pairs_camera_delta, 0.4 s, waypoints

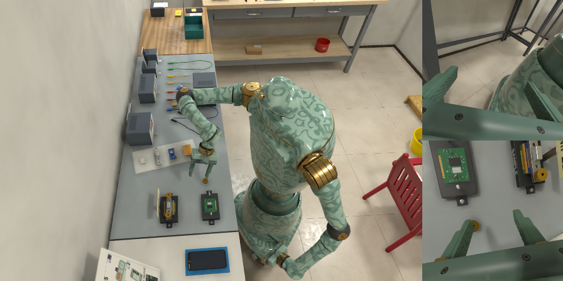R -54 149 1298, -26 84 48, -94 -11 -31, 66. L 259 522 1480, -59 -33 73, 76 -54 37, 110. Base. Camera 2029, 1 -65 -76

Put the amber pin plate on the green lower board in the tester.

R: position x=-51 y=-118 z=+106 rotation rx=-1.1 ry=+6.3 rz=-17.3 | L: position x=+0 y=+0 z=+0 rotation rx=-0.1 ry=+0.0 rz=+0.0 | base forward=+0 left=+0 turn_left=+0.0
